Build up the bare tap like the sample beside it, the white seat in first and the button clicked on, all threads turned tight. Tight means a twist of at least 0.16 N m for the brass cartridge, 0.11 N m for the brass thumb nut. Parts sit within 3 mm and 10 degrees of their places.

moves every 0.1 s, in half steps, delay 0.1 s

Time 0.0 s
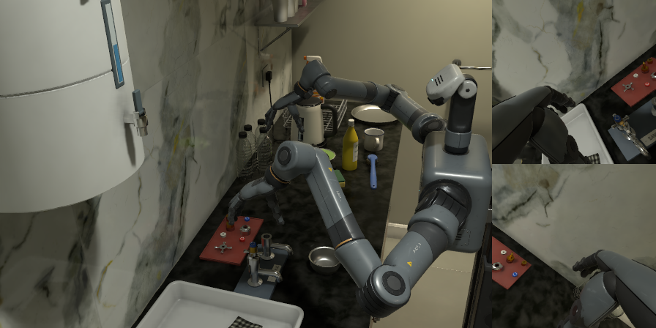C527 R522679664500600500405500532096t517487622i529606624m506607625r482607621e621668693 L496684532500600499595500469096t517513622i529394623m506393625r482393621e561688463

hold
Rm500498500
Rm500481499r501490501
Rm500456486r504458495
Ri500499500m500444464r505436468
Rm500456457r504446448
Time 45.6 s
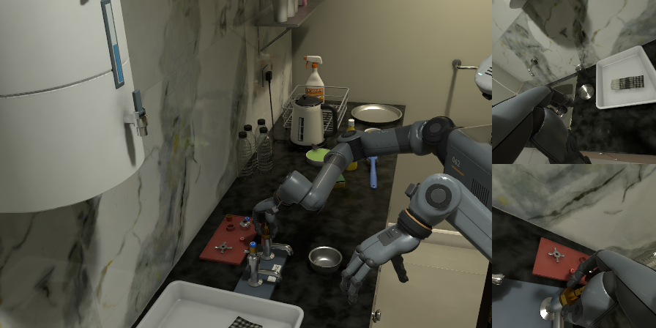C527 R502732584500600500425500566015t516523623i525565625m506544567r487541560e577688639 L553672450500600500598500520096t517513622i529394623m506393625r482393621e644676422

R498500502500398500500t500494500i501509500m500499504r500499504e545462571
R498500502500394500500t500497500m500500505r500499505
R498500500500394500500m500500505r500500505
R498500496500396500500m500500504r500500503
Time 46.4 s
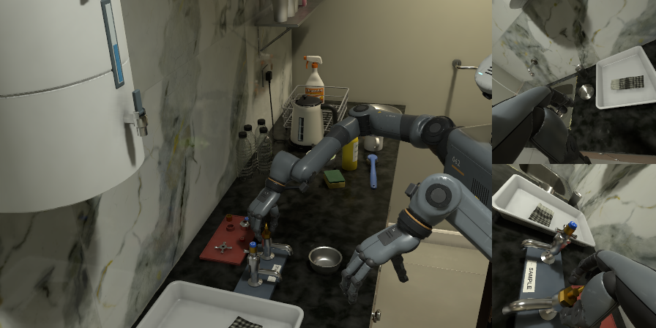C527 R501733584500600501426501432024t517518623i526575625m506544574r487540566e588672656 L553672450500600500598500520096t517513622i529394623m506393625r482393621e644676422

R498498498500418500500
R500498494500408500500
R502500494500400500500
R504500496500394500500
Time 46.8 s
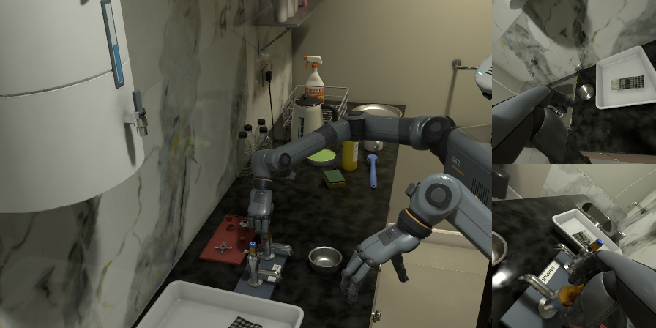C527 R501733584499600501483501401024t517518623i526575625m506544575r487540566e582674650 L553671450500600499598500520096t517513622i529394623m506393625r482393621e644676422

R504502496500394500500t500502500i500498500
R504500496502394500500t500508500i499492500
R504500498502398500500t500502500i500496500
R504500500504424500500t500510499i499490498m500500499r500500499
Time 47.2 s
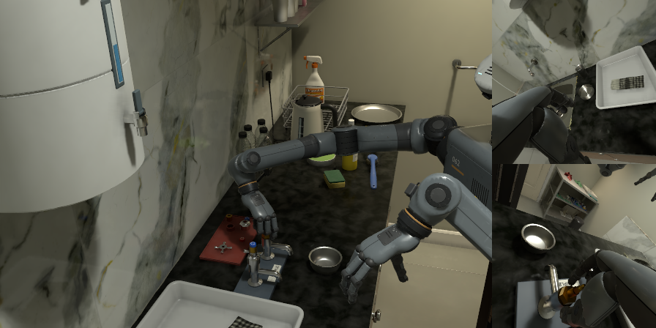C527 R501733583499600499559500419019t517522623i526570625m506544575r487540566e569677629 L553672450500600499598500520096t517513622i529394623m506393625r482393621e644676422

R504500500504458500500t500502500i500497500m500500501r500500501
R502498502504482500500t500503500i500496500
R500500504502498500500t500502500i500499500m500500501
R498500504502538500500t501512497i499489496m500500497r500500498e511502547
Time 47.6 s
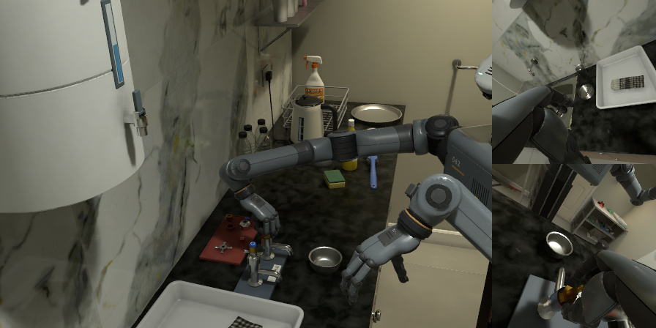C527 R502732582500600500579500439013t517525623i525565625m506543575r487540567e564675615 L553672450500600500598500520096t517513622i529394623m506393625r482393621e644676422

R496500502500580500500t502522493i498480492r500500497
R498500504500598500500t502522493i498479492e547508619
R498498504498604500500t503522493i498479492m500500497r500500497
R498498504498606500500t505520494m500500497r500500497
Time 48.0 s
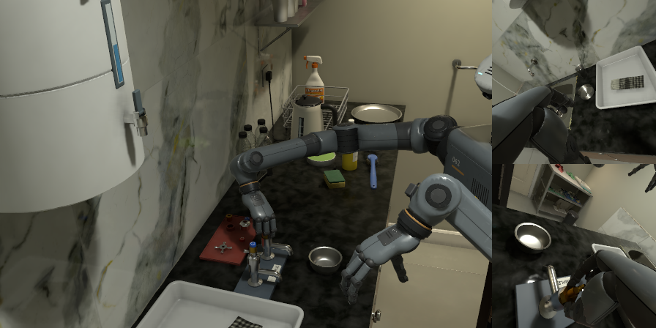C527 R501733583500600501533501405008t514529622i525564624m506543572r487540564e570677632 L553671450500600500598500520096t517513622i529394623m506393625r482393621e644676422

R498496504498602500500t506518495i499481493m500500497
R498498504498596500500t506516495i499483494m500500497r500500497e553472570
R498498504498588500500t505515496i499485495m500500497r500500497
R500498502498582502500t505513497i499487496m500500497
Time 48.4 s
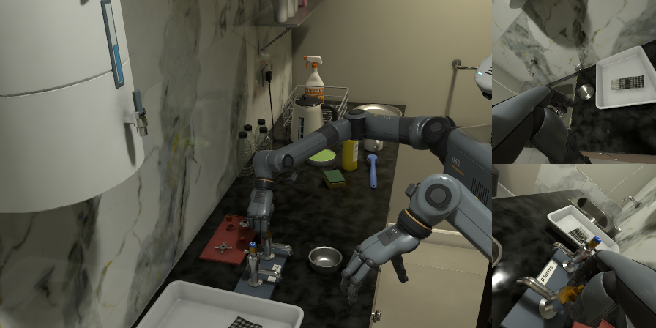C527 R501733584500600501459501409009t515528623i525563624m506544568r487540561e583674651 L553672450500600500598500520096t517513622i529394623m506393625r482393621e644676422

R502498502498580502500t504512497i499488496m500500497r500501497
R502498500498580500500t503511498i499490497m500500497e517506515
R502498500498586500500t503510498m500501498
R502498500500592500500i499491497r500501499
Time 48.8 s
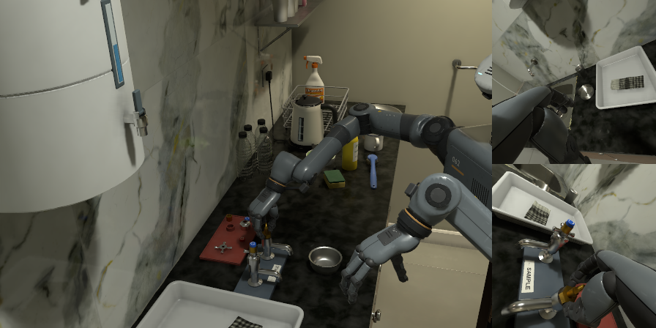C527 R501733584500600500414500449010t515527623i525563624m506544565r487541558e589671657 L553672450500600500598500520096t517513622i529394623m506393625r482393621e644676422

R502498500500596500500t504510498m500501499
R502498500500602500500t504509498i499492498r500501499
R502498498500604500500r500501499
R502498498500604500500t504509498i499493498
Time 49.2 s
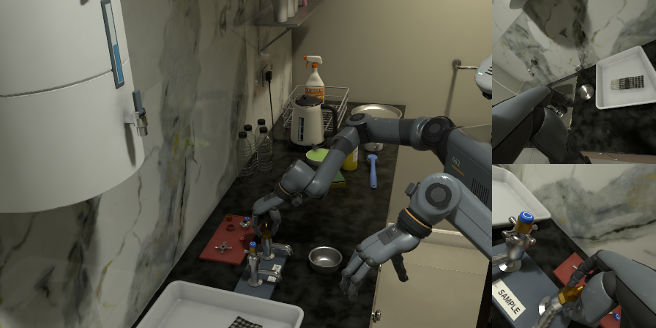C527 R502733585500600500402500520010t515527623i525563624m506545563r487542557e586678653 L553671450500600499598500520096t517513622i529394623m506393625r482393621e644676422

R502498498500582500500t504508498
R500498498502552500500i499495498
R498498498502524500500t504507498e484502477
hold
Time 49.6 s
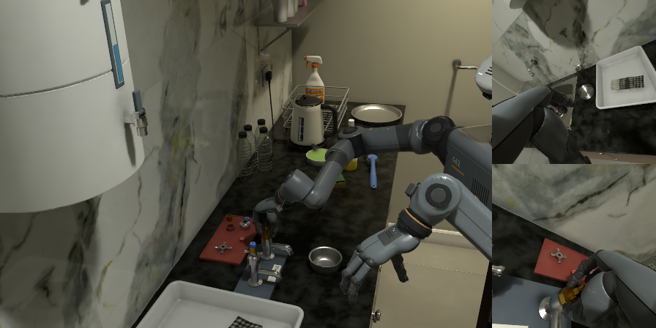C527 R503733585499600500424500566011t515526623i525563624m506545563r486543556e578685642 L553671450500600499598500520096t517513622i529394623m506393625r482393621e644676422

Rt504511498i499493498
Rt505513497i499491497
Rt505515497i499490497
R500498498500506498500
R500498498500510498500t505514497i499491497
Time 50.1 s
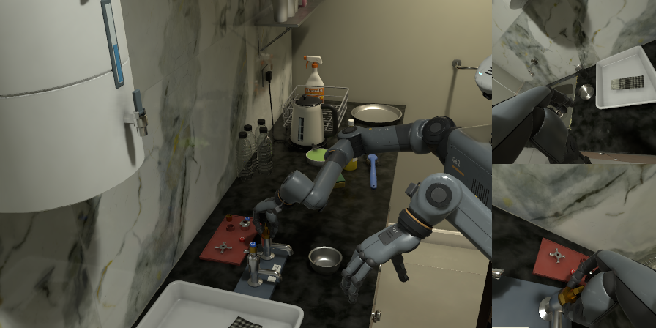C527 R503733585499600500425499567011t515526623i525562624m506545563r486543556e578685641 L553671450500600499598500520096t517513622i529394623m506393625r482393621e644676422

R498498498500510498500t502506499i499495499
Rt500499500i500499500
R498498498500504500500t500498500i500501500
Rt500498500i500501500
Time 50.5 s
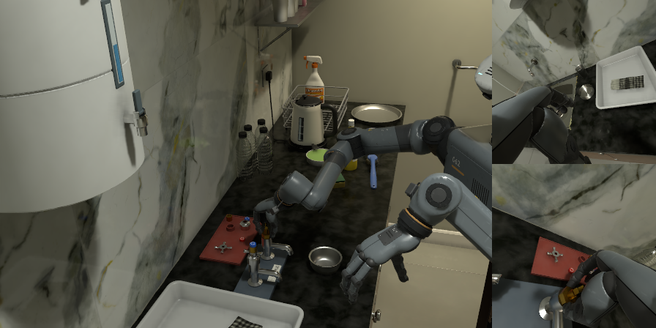C527 R503732585499600500429500571011t515526623i525563624m506545563r486543556e577685640 L553671450500600500598500520096t517513622i529394623m506393625r482393621e644676422

R500500500502474498500t501498500i500502500
R498500500502430498500t501497500i500503500
R498500502500402498500t501494500i501508500m500499505r500499504e543466569
R498500502500394500500t501495500i501508500m500498507r500497506
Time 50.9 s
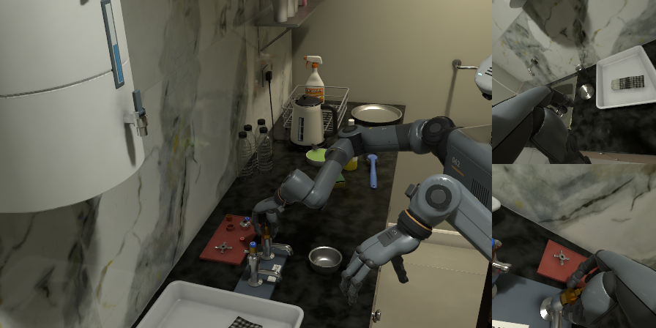C527 R502732584500600500415500552015t515523623i525565624m506545563r486543556e580684644 L553672450500600500598500520096t517513622i529394623m506393625r482393621e644676422

R498500500500392500500i501507500m500498508r500498508
R498500498500392500500m500500506r500499506e531454540
R498498498498400500500m500501505r500500505
R498498498498412500500e503460508
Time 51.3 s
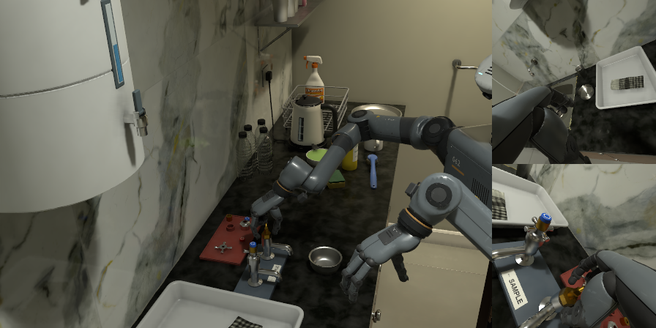C527 R502733584500600501403500474023t516518623i526573624m506543572r487540564e588675656 L553671450500600500598500520096t517513622i529394623m506393625r482393621e644676422

R498500500498418500500
R496500500500422500500
R498500498500422500500
R500498496500416500500
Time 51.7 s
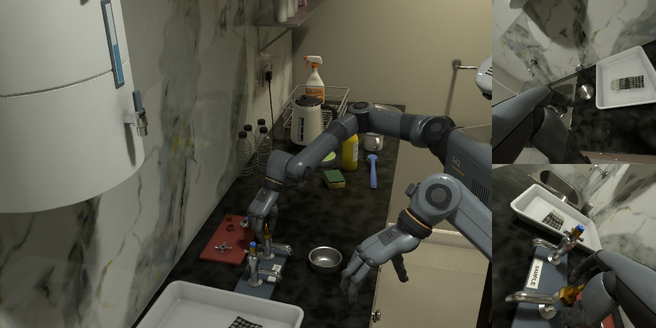C527 R501733584500600501438500422024t516518623i526574624m506544575r487540566e587669655 L553671450500600500598500520096t517513622i529394623m506393625r482393621e644676422

R502498494500406500500
R502498494500396500500
R502500496500392498500
R504502496502392498500t501504500i500498500
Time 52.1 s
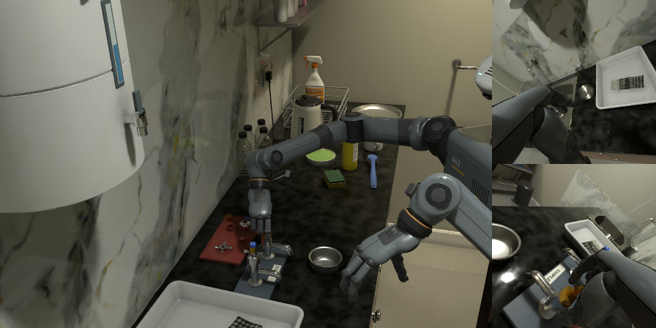C527 R501732583499600500503500400024t516518623i526574624m506544575r487540567e577675644 L553671450500600499598500520096t517513622i529394623m506393625r482393621e644676422

R506502496502392500500t500510500i499492500e445490378
R506500498502404500500t501504500i500498500
R504498500504436500500t500499500i500501500
R502498502504466500500t500502500i500498500
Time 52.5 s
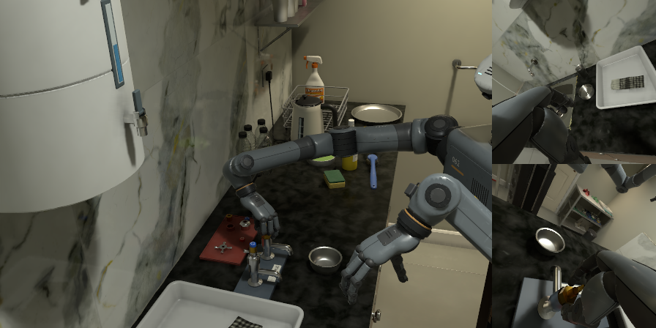C527 R502733582500600498573499431015t517525623i526569625m506544575r487540567e565675619 L553672450500600499598500520096t517513622i529394623m506393625r482393621e644676422

Rt500499500
R500500504502508500500t500499500
R500502502502544500500i500496500
R498500502500578500500t500504499e529510602
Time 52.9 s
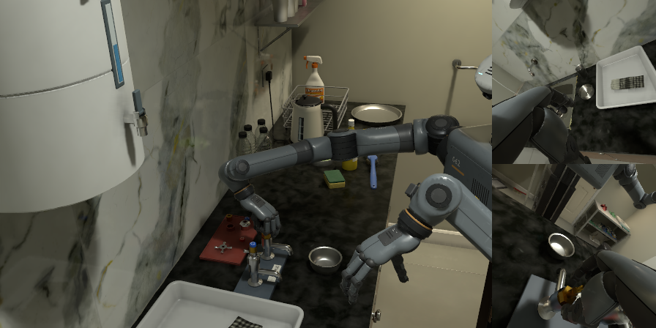C527 R502732582500600500581500441016t517523624i525567625m506544575r487540567e564674614 L553672450500600500598500520096t517513622i529394623m506393625r482393621e644676422

R496498506500592500500t501516497i499488497m500500498r500500498
R498498506500594500500t500503500i500498500m500500501r500500501
R498498504498594500500t501502500i500495499m500500501r500500501
R498498502498594500500t503512497i499485495m500500498r500500499e554482586
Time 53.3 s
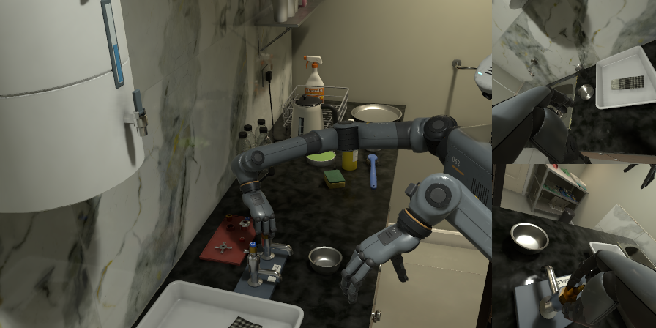C527 R501733583500600501529501404012t516526623i525566625m506544574r487540566e572676636 L553671450500600500598500520096t517513622i529394623m506393625r482393621e644676422

R498498502498594500500t503523493i498475490r500500497
R500498504498590502500t503526491i498474488
R500498504498574502500t504527491i498474489m500500497r500500497
R500498502498558500500m500500497r500500497
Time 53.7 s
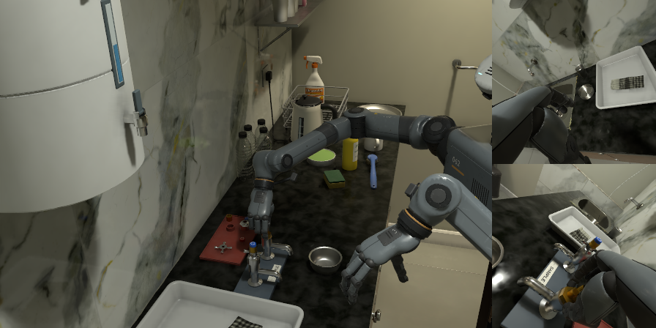C527 R501733584500600501461501408010t515527623i525563624m506544572r487540564e584671652 L553672450500600500598500520096t517513622i529394623m506393625r482393621e644676422

R498498502500552500500i498474488m500500497
R500498502500552500500m500500497r500500497
R500498502498552500500
R500498502498552502500m500500497r500500497
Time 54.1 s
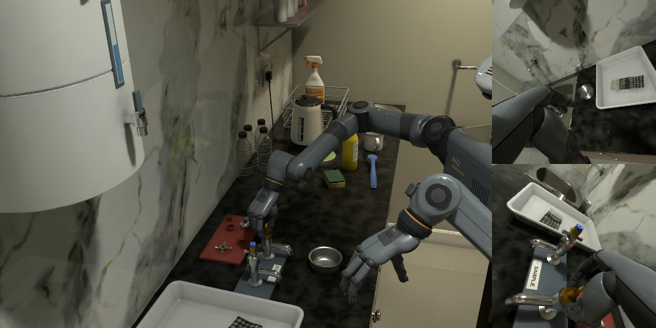C527 R501733584500600501427501432010t515527623i525563624m506544569r487540561e588669656 L553672450500600500598500520096t517513622i529394623m506393625r482393621e644676422

R500496502500552502500
R500496502500552500500t507527491i498474489m500500497r500501498
R500496502500552500500
R500498502500552500500e489510489
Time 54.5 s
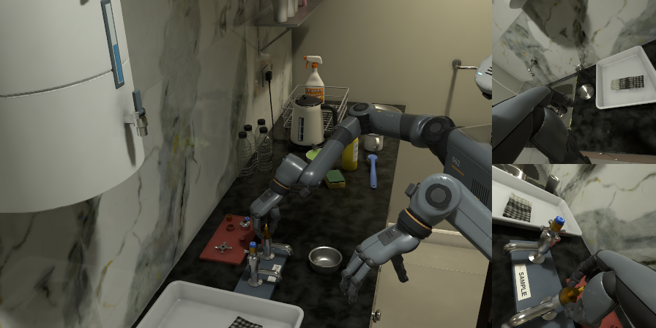C527 R502733584500600500406500465010t513527623i525563624m506544566r487540558e588671656 L553672450500600500598500520096t517513622i529394623m506393625r482393621e644676422

R500498502498552500500t509526491i498475489m500501499r500501499
R500498502500548500500
R502498502500534500500t511525492i498477490m500501499r500501499
R502498502500524500500t512524492r500501499
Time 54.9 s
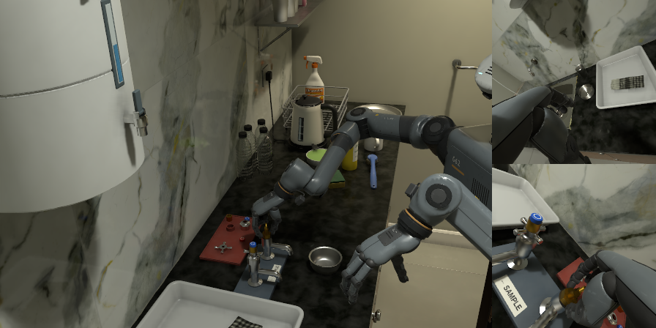C527 R502733584500600500400500502010t511527623i525563625m506545564r487542557e586674654 L553672450500600500598500520096t517513622i529394623m506393625r482393621e644676422

R500500500500494500500t513524493
hold
hold
R501500492 L500502496
